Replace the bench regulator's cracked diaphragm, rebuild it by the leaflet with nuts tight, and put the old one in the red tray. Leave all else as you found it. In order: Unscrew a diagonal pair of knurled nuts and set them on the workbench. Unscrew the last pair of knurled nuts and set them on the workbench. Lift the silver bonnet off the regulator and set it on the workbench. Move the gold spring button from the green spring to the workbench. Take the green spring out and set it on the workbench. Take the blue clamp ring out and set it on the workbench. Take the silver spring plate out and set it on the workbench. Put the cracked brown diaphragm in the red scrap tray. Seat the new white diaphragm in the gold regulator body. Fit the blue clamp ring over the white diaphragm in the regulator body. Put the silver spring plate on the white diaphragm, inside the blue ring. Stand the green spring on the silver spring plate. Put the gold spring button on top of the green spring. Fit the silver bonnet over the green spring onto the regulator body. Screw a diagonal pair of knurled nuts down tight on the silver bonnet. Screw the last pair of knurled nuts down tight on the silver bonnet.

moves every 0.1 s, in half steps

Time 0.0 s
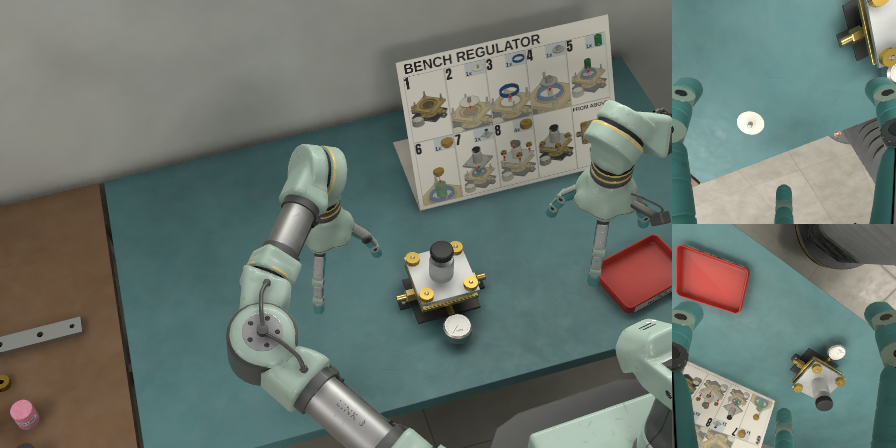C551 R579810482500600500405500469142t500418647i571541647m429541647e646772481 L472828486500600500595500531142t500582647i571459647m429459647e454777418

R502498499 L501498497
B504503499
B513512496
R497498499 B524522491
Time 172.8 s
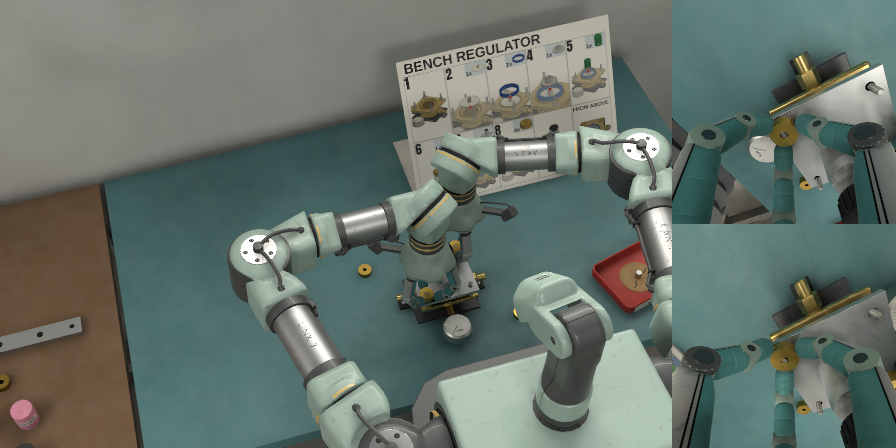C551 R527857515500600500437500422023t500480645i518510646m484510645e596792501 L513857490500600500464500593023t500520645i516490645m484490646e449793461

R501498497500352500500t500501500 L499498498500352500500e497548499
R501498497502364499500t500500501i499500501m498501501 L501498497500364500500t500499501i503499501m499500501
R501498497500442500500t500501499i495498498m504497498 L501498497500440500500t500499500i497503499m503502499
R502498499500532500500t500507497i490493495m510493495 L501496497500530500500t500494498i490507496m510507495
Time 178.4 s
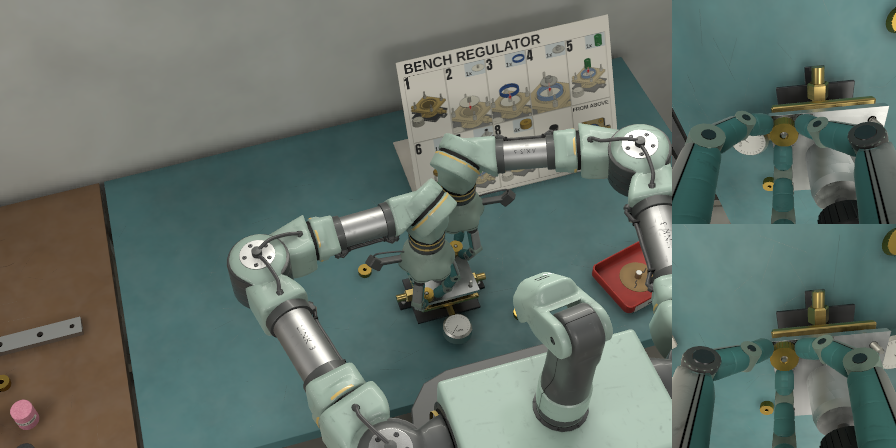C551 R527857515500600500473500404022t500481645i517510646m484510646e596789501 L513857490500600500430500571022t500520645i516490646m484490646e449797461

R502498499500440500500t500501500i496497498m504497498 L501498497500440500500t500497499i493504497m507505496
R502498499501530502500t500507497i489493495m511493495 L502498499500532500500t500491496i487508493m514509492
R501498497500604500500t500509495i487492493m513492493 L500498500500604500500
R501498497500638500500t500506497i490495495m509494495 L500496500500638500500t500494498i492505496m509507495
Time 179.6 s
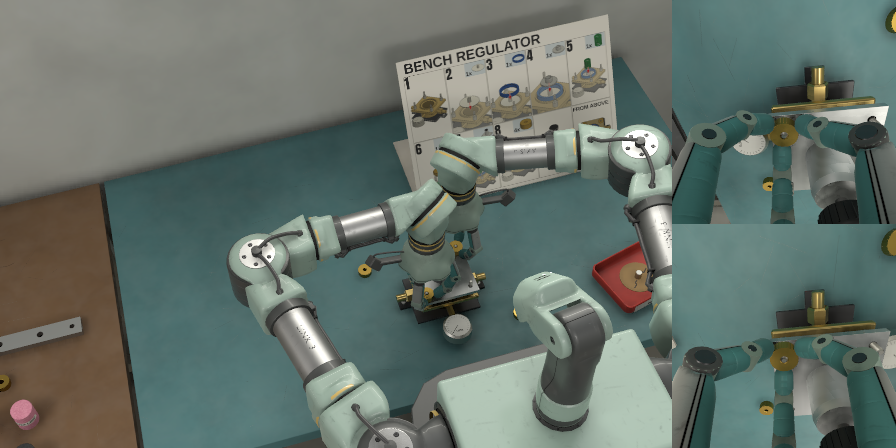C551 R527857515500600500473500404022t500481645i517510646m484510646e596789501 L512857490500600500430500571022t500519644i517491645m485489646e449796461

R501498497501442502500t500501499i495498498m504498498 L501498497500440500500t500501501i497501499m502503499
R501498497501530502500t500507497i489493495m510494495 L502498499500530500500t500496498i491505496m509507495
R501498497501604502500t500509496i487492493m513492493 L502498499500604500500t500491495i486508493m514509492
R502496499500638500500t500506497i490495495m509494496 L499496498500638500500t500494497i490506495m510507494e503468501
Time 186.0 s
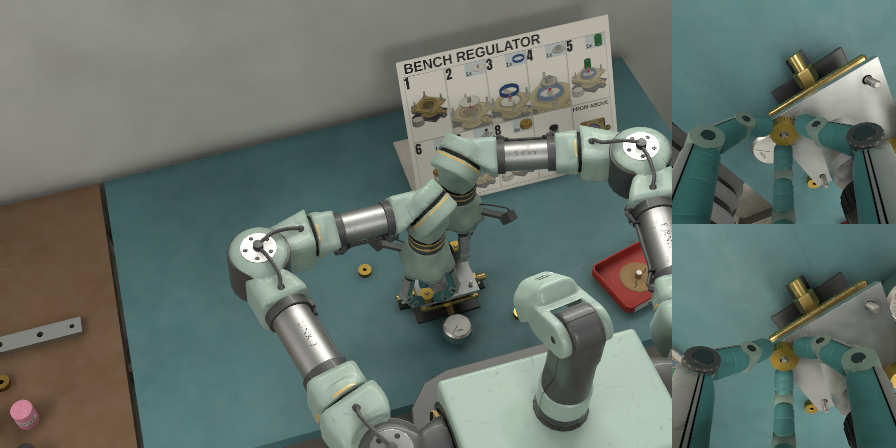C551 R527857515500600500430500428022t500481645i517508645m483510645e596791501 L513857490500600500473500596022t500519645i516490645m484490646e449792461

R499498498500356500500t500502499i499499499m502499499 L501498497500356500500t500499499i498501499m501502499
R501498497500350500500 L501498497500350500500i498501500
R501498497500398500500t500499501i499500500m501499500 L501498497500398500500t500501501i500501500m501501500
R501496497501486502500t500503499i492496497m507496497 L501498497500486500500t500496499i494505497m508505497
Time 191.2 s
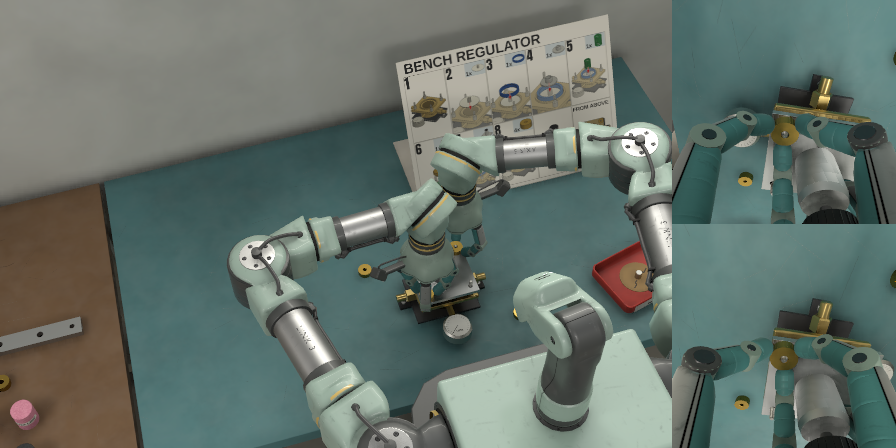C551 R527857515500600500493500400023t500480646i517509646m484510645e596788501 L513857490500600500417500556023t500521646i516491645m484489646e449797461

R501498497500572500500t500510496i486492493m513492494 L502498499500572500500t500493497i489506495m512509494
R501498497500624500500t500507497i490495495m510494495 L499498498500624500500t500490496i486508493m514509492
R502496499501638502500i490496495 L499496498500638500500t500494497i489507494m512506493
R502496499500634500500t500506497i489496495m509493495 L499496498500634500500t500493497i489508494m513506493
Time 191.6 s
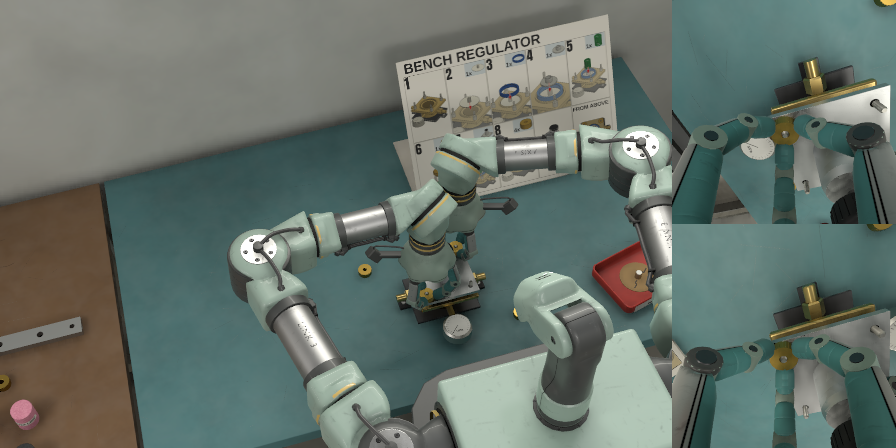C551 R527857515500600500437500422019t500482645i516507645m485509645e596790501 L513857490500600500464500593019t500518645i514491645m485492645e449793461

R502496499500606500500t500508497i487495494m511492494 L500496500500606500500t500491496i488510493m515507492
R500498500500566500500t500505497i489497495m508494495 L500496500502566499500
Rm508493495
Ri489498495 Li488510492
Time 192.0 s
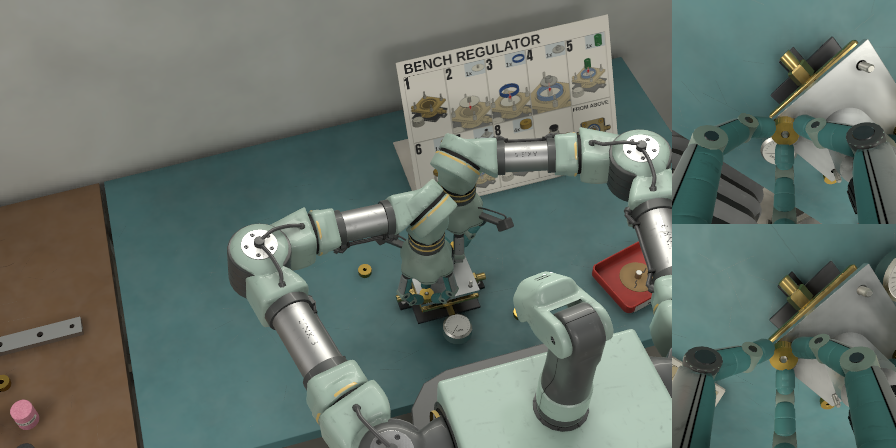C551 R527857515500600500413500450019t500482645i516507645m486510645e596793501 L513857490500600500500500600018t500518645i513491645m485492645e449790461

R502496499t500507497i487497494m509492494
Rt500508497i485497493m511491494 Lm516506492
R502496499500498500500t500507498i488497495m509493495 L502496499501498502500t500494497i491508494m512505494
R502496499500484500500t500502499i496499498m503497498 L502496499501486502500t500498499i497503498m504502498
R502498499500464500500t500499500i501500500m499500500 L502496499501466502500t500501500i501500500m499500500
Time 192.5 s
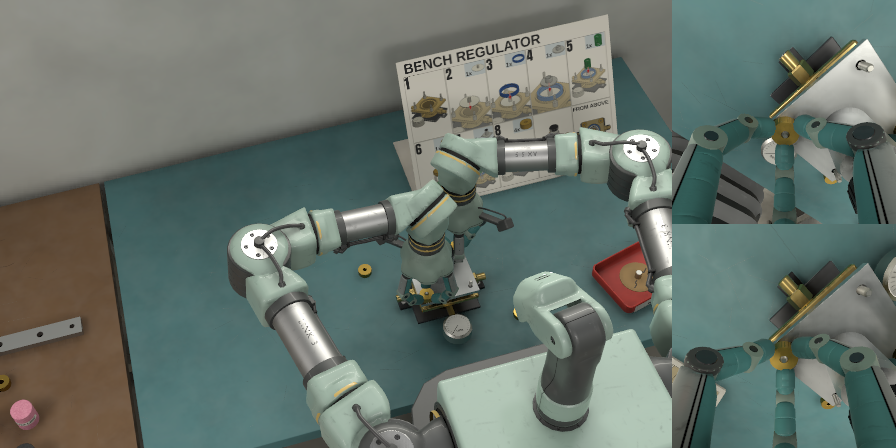C551 R527857515500600500414500449019t500482645i516507645m486510645e596792501 L512857490500600500499500600019t500519645i514490645m485492645e449790461

R501498497500426500500t500497500i502501500m498501500 L502498499500426500500t500502500i502499500m498499500
R501498497500392500500t500501500i499499500m501499500 L502498499500390500500t500502502i504499502m498498501
R501498497502366499500 L502498499500364500500t500502501i502501501m501500500
R501498497502360499500t500500501i498501500m501498500 L501498497500360500500t500496499i494505497m508504497e498546501
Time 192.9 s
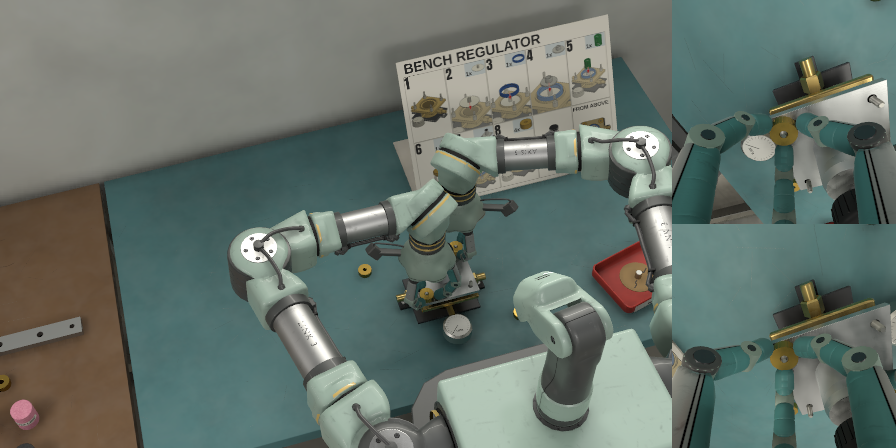C551 R527857515500600500448500414022t500481645i517509646m484510646e596790501 L513857490500600500451500587025t500521646i517490646m483490646e449793461

R501498497500388500500t500504498i491496496m508495496 L501498497500388500500t500489496i485509493m515509493
Rt500510495i486491492m514492492 Lt500488495i483509491m516510491
R500498500500508500500t500509496i489491494m512494494 L500498500500508500500t500492496i487506494m512509493
R500496500501576502500t500506498i493493496m510497496 L499498498500576500500t500492496
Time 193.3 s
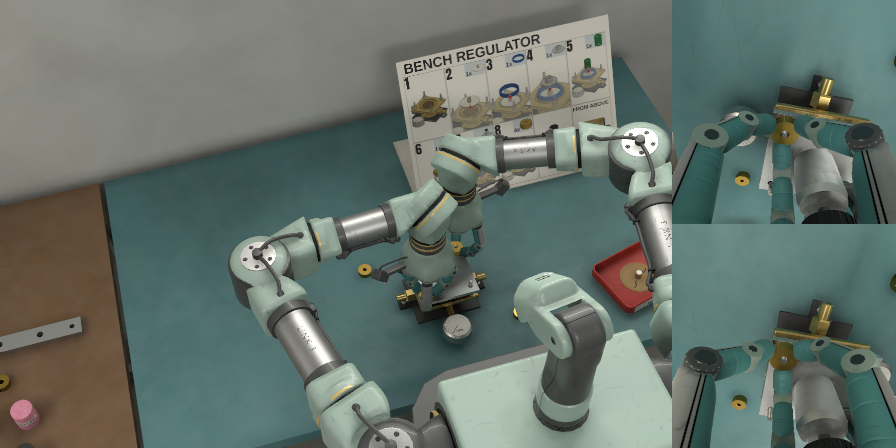C551 R527857515500600500491500400019t500482645i514509645m484508645e595788501 L513857490500600500418500557018t500518645i515493645m487490645e449798461

R499496498501622502500t500506497i492492495m511497495 L499498498500622500500t500491496i486506493m511510493
R502498499500640500500t500507496i489492494m511494494 L499498498500640500500t500490496i486509492m514509492
R502498499500626500500t500509495i486494492m511491493 L500498500500628500500t500490495i488511492m516507491
R502498499500602500500t500505498i489499496m504491497 L502498499500604500500i490514492m518504491
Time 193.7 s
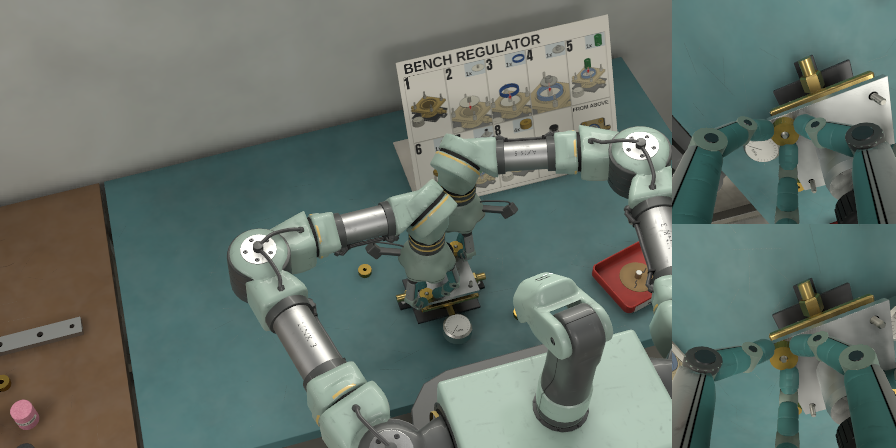C551 R527857515500600500431500428019t500482645i518504645m489513644e596791501 L513857490500600500472500596019t500518645i511488645m483496645e449792461

R502496499500566500500t500506497i487501495m502487496 L502496499500566500500i491515492m519501492
Rt500508497i486501495m504484495 Li491517492m518499493
Rt500510496i485498494m507484494
Ri486497493m508483492 Li491518492m519498492
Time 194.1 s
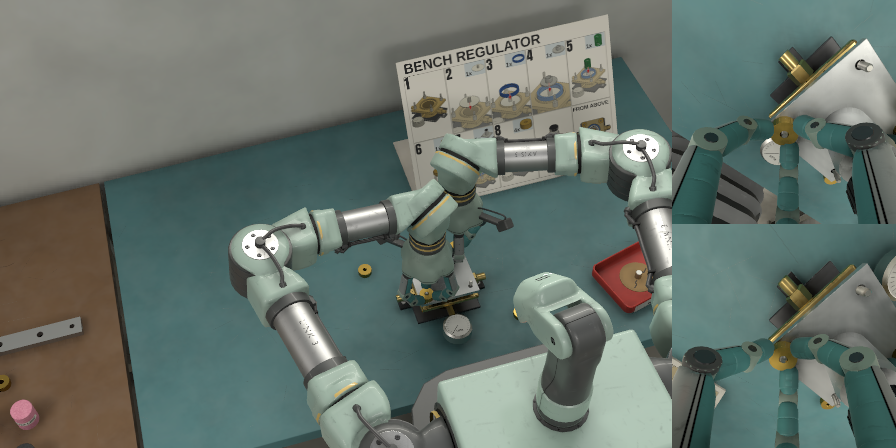C551 R527857515500600500413500450019t500481645i515506645m488512645e596792501 L513857490500600500500500600018t500518645i512489645m484497645e449790461

Rt500511495m507483493
Rm506482493 Li491518492m520497492
R502498499500492500500t500506498i493499497m505493497 L501496497500494500500t500495498i494507496m509501496
R502498499500478500500t500500501i500500501m501500500 L501496497500478500500t500501500i499499500m500501500
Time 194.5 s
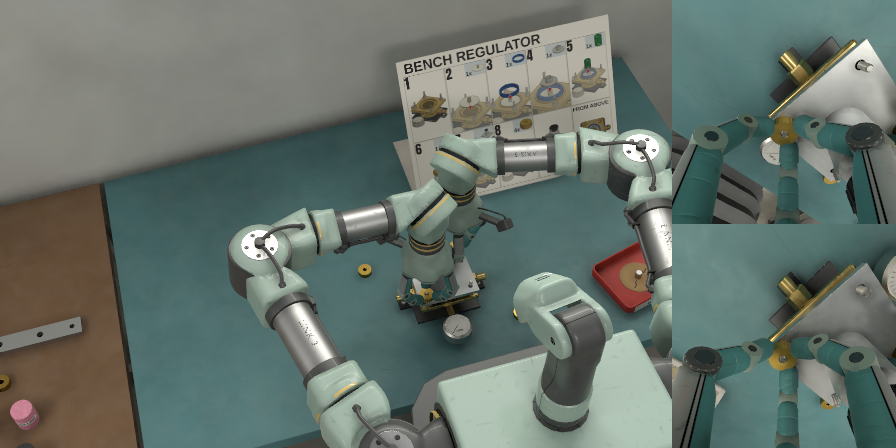C551 R527857515500600500414500449019t500481645i516506645m488513645e596792501 L513857490500600500498500600019t500518645i514490645m484496645e449790461

R502498499500446500500t500498500i501501500m499501500 L499498498501448502500t500502500i500498500m499499500
R502498499500408500500t500498500i502501500m498501500 L501498497501408502500t500503500i501498500m498498500
R502498499500376500500t500501499i498499499m501499499 L501498497500378500500t500499499i498500499m501500499
R502498499500358500500t500503500 L501498497500358500500
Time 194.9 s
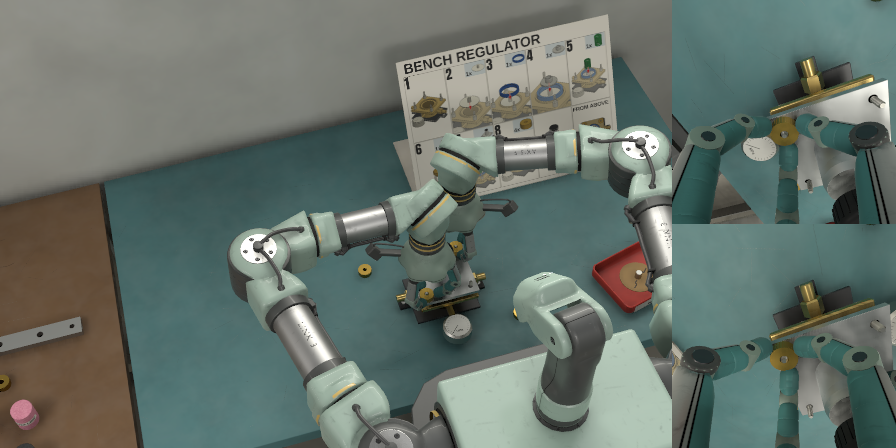C551 R527857515500600500448500414022t500480645i517508645m487514645e596790501 L513857490500600500451500587023t500520645i514488646m482495645e449793461

R501498497500372500500t500503501i501503501m496497501 L502498499500372500500t500499502i503502501m500495501
R501498497501406502500t500499500i498501500m499495500 L502498499500406500500t500502501i501503500m503497500
R501498497501470502500t500505497i492496496m508493496 L501498497500470500500t500497499i493506497m509502497
R501498497500544500500t500510494i485492492m514490492 L501498497500544500500t500491495i486509492m515507492
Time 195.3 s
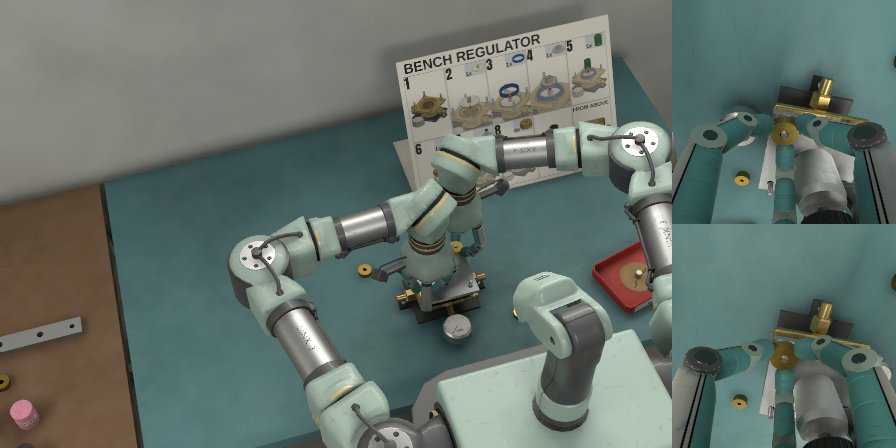C551 R527857515500600500491500400020t500482645i516509645m485509645e596787501 L513857490500600500418500557020t500520645i515491645m484492645e449797461

R502498499500602500500t500506497i490494495m510494495 L501498497500604500500t500489495i485509491m516508491
R502496499500636500500i491496496 L499496498500636500500t500491496
R503496498500636500500t500506497i488497495m508493495 L499496498500636500500i488511492m517504492
R501496497500616500500m507490495 L501496497500616500500i490514493m518501493
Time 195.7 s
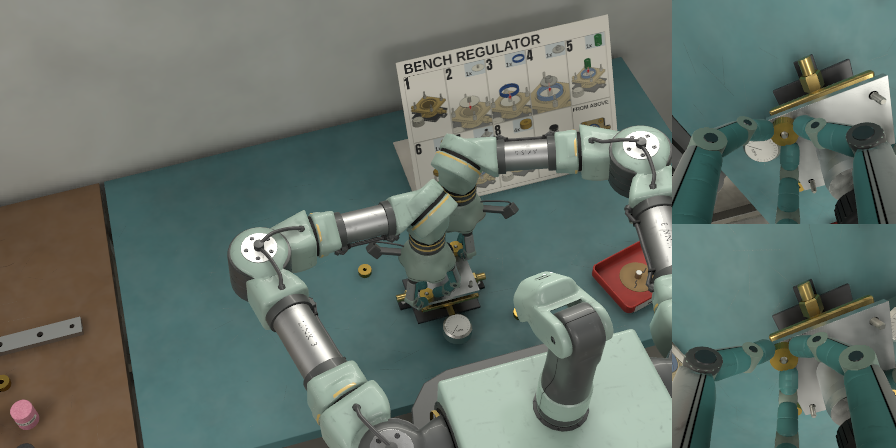C551 R527857515500600500430500428018t500483644i516504644m488513645e596790501 L513857490500600500472500596018t500518644i512488645m483497644e449792461

R499496498500576500500t500503499i494500498m503494498 L501496497500576500500t500496499i495507497m509501497
R500496500500528500500t500499500i500502500m499498500 L501496497502528499500t500499500i499500500m499500500
R500496500500490500500t500498500i501504500m498499500 L499496498502490499500t500501500i501500500m499499500
R499496498500468500500t500497500i502505500m496499500 L499496498500468500500t500502500i503500500m498498500
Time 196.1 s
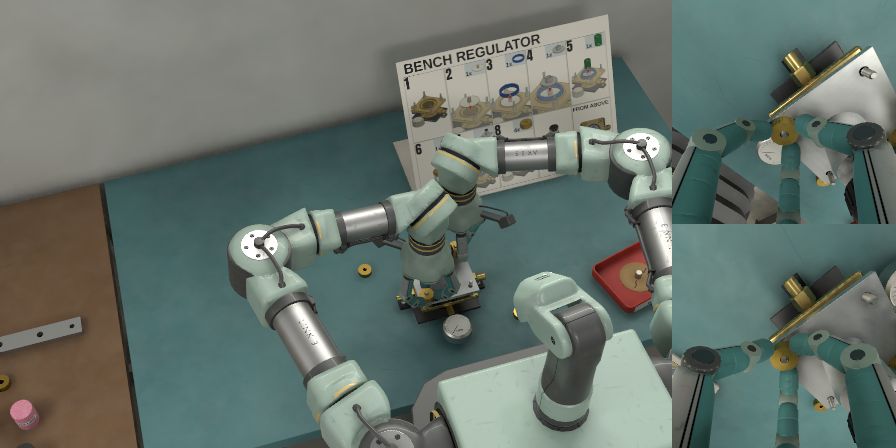C551 R527857515500600500419500441022t500481644i519505645m486513645e596792501 L513857490500600500489500599022t500519645i512486645m481497645e449790461

R501496497500462500500t500497500 L501496497500462500500t500502499
R501492497500466500500t500499500m498500500 L502492499500466500500
R501486497500472500500 L502486499500472500500t500500499
R501478497500476500500t500499501i501502501m498501501 L501478497500476500500t500501500i504499500m499497500
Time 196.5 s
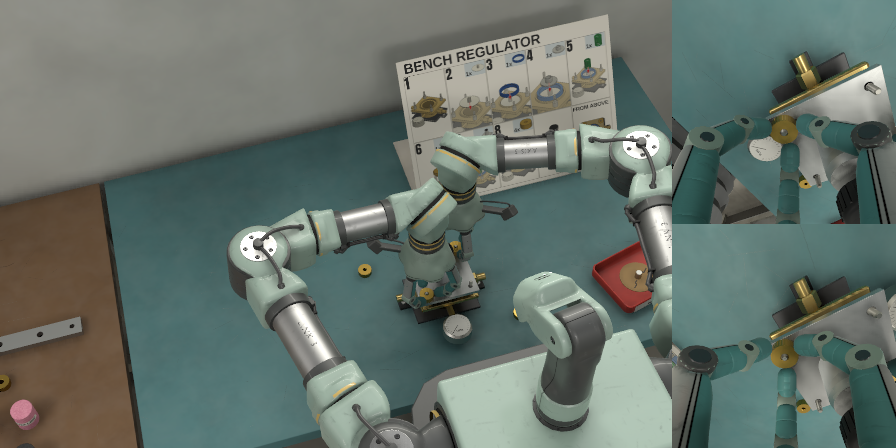C551 R527856515500600500431500427025t500479645i520507644m484513645e596790501 L513856490500600500471500596024t500521644i514487645m480495645e449791461

R508472504500478500500t500496501i503504501m495501501 L493472490500478500500t500504502i507499501m497494501
R520472518500478500500t500495501i503505501m494501501 L483472475500478500500t500505502i507499501m497493501
R537476525502478499500t500496501i503504501 L465476471500478500500i505500501
R554482521502478499500 L447482476500478500500t500502501i503500501m498497501
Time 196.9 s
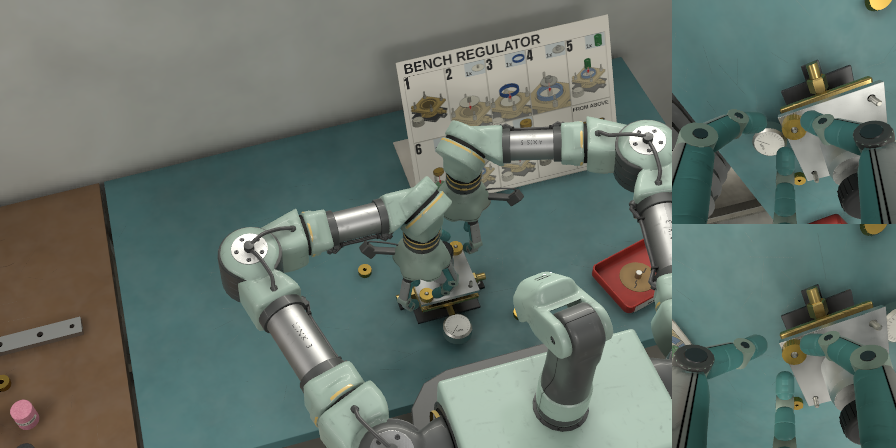C551 R531852518500600500441500420035t500474646i523512646m478514646e598787501 L509852487500600500460500592035t500525646i521486646m478488646e446789459

R568490497500478500500t500499501 L432490501500478500500m499498501
R580500464500478500500 L422500535500478500500t500501500
R580512433500478500500t500499500m499500500 L422512566500478500500t500501500i501500500
R576524409500478500500 L428524589500478500500
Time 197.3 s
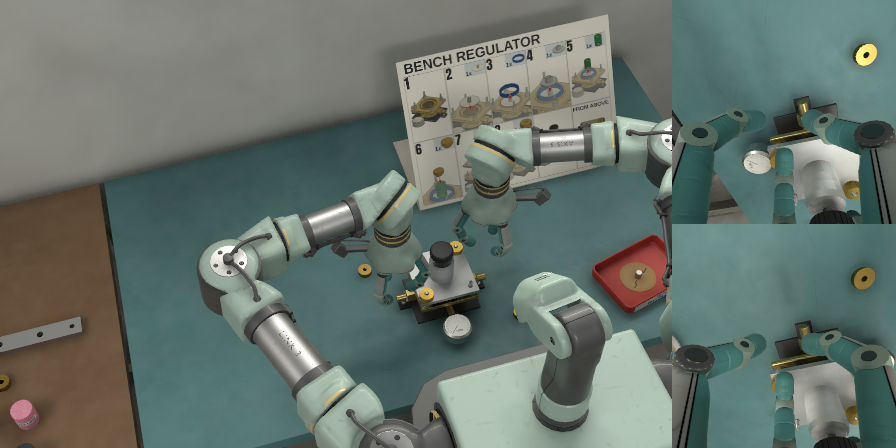C551 R542853513500600501451501413037t500473646i523513646m477514646e610786500 L497853493501600500449500586037t500527646i523486647m477487647e439789454

R568532397500478500500 L436532600501478502500
R559538391500478500500 L442538606501478502500
R549540398500480500500 L452540599501480502500
R539542412497480499500 L462542585501480502500
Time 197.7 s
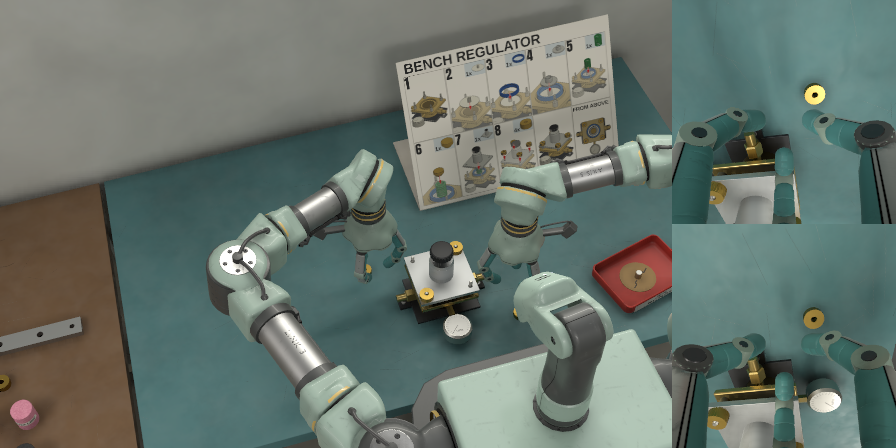C551 R552859497500600501462501408037t500473646i523513646m477514646e620789499 L488859510500600499439501579038t500527646i523486647m477487647e441793456

R527540433497478499500 L473540563501478502500
R516534457500478500500 L484534540501478502500
R509524474500482500500 L490522521503482501500
R504512488500488500500 L496512508
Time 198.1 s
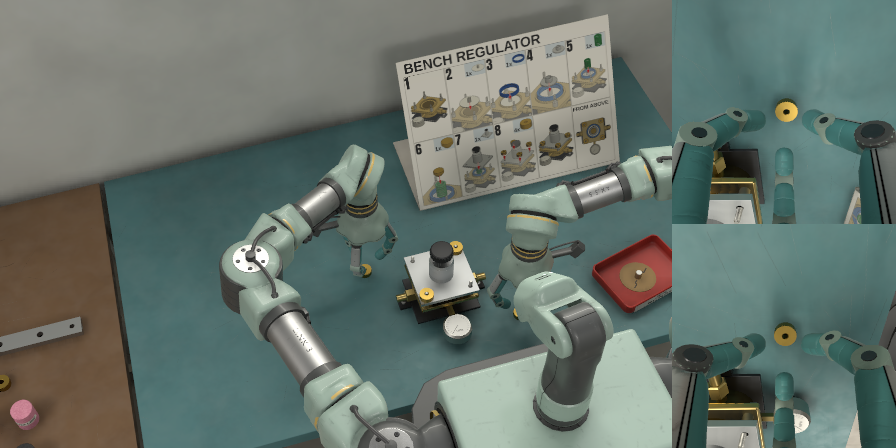C551 R555865490500600501472501404037t500473646i523513646m477514646e623793499 L485865517500600500431500572038t500527646i523486647m477487647e445797459

L498502501
L499500498500498500500
L501498497
hold
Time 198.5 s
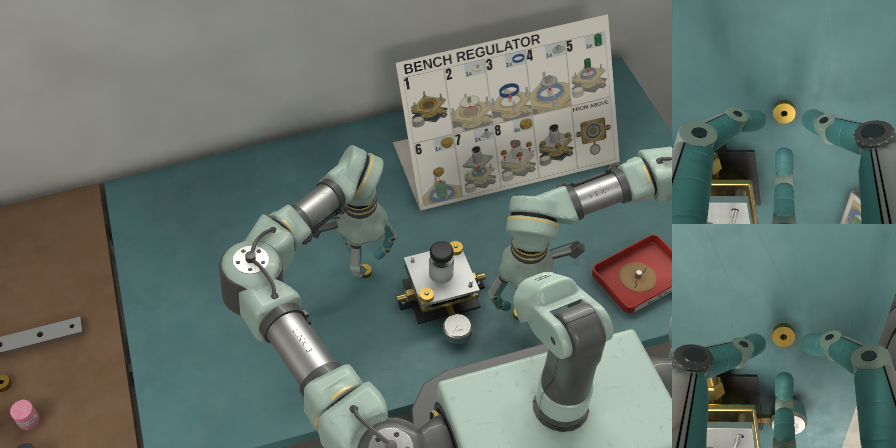C551 R555865490500600500474500403037t500473646i523513646m477514646e623793499 L485865517500600500430500571038t500527646i523486647m477487647e445798459

R501498497
R502508499 L501508497
R503520501 L499520498
R503536501 L498536497
R502546499t500504500i497499500m503498500 L499546498t500496500i497502500m504502500
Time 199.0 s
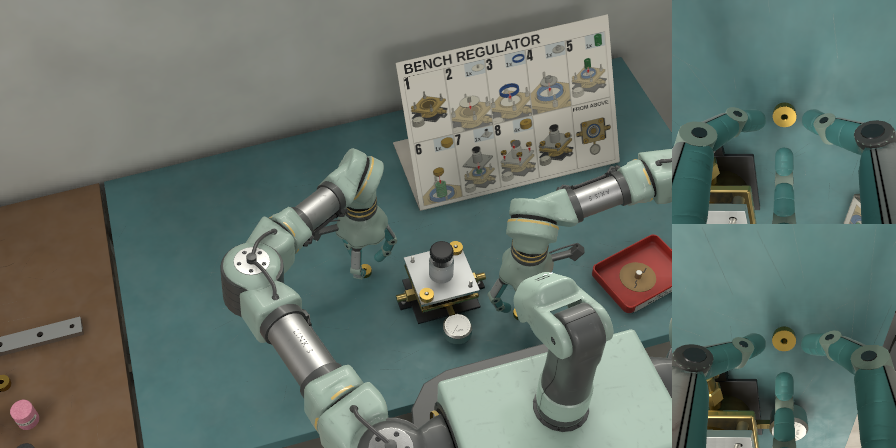C551 R555868490500600500474500403037t500473646i523513646m477514646e623795499 L485868517500600500430500571038t500527646i523486647m477487647e445799459

R502544499t500508500i494497500m506496500 L499542498t500495500i496503500
R501532497t500503499i495498499m504497499 L501532497t500495500i496503500m505502500
R501518497t500502500i499500500m501499500 L501518497t500495500i496503500m505502500
Rt500504501i497498501m503498501 Lt500495500i496503500m504503500
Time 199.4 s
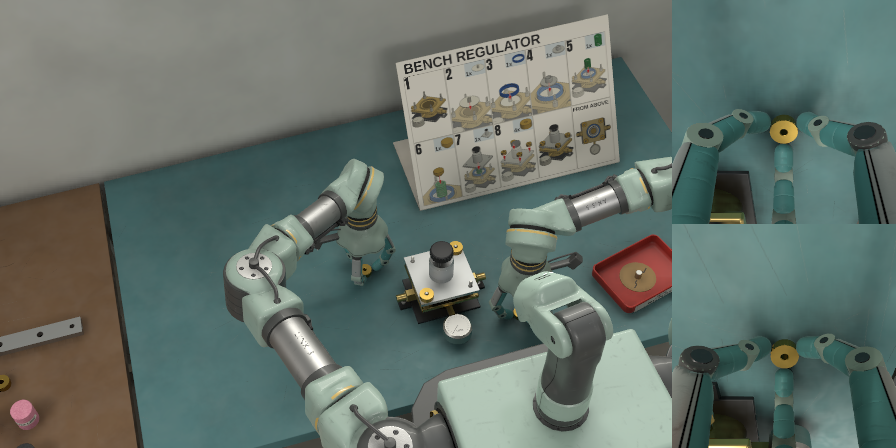C551 R555874490500600500474500403027t500478646i518511646m481511646e623799499 L485874517500600500430500571027t500521646i519489647m482489647e446803459

Rt500503501i498499501 Lt500499499i498501499m502501499
Rt500504500i497498500m504498500 Lt500494498i492504497m508505497
Rt500505498i494497498m506497498 Lt500490495i486508493m514508493
R502500499t500510496i488493494m512493494 L499496498500498500500t500486494i483510490m517510490
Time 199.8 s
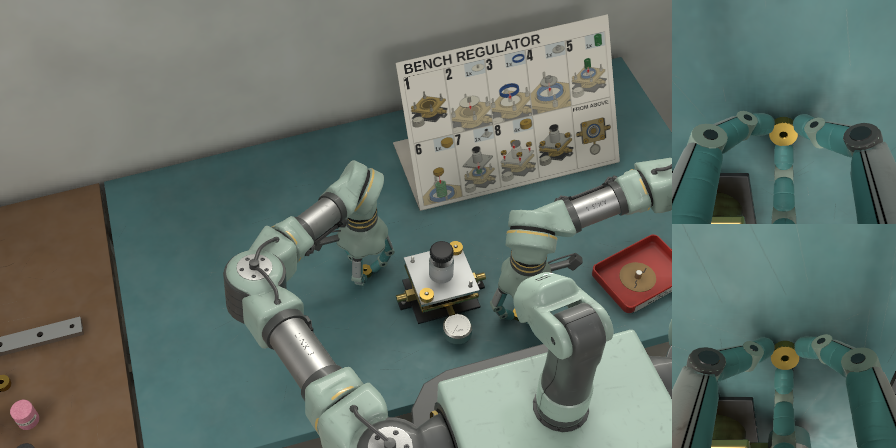C551 R555874490500600500474500403022t500481647i517510647m483510647e623799499 L485874517500600500430500571020t500518646i516491646m485491646e446804459

R502490499500492500500t500515493i482490490m517490490 L501488497500492500500i484509491
R499478498500486500500m517490490 L501476497500484500500
R492458498500480500500t500513494 L508456494500480500500
R481440501500478500500 L520438491500478500500
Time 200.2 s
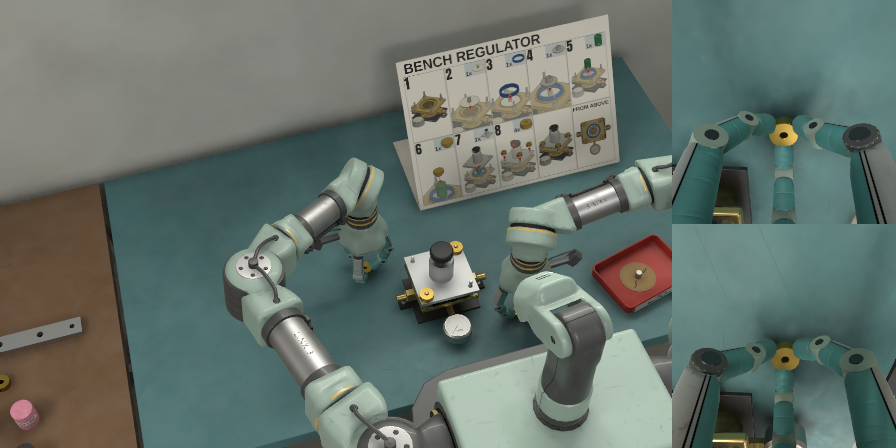C551 R555872490500600500479500402018t500484646i515509646m485509646e622798499 L485872517500600499425500566018t500517646i515492645m485491646e445802459

R461420507500476500500 L541420486500476500500i484508492
R443408513500476500500 L560408481500476500500
R427402517500476500500 L573402476500476500500
R418404518500476500500 L581404473500476500500
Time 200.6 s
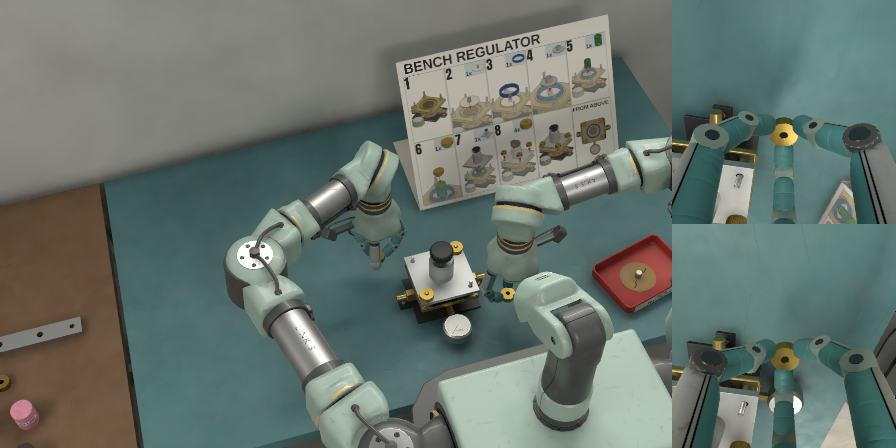C551 R547859492500600500492500400018t500484646i515509646m485509646e616788500 L493859515500600500417500556018t500517646i515492646m485491646e448795461

R419414517500476500500 L580414471500476500500
R427430514500476500500 L572430474500476500500
R446452510500476500500 L556454478500478500500
R461472507500478500500 L539472485500478500500
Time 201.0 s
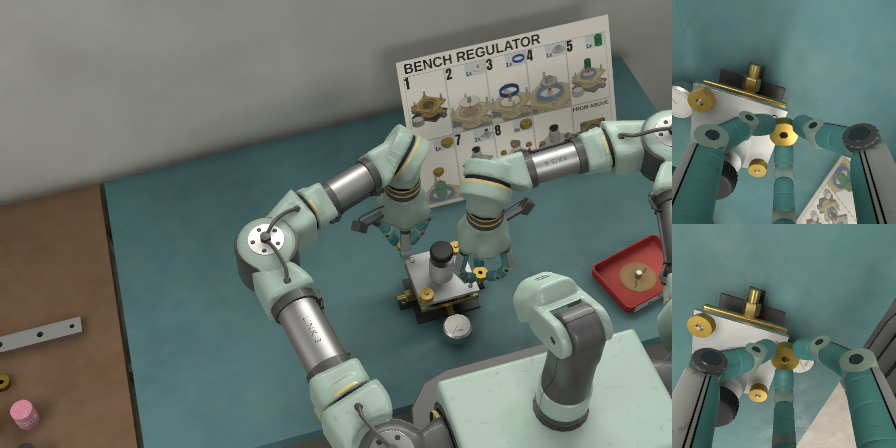C551 R535847495500600500506500400018t500484646i515509646m485509646e605780500 L505847511500600500410500544018t500517645i515492646m485491646e453788463

R478486503500484500500 L523488491500484500500
hold
Li484507491
hold
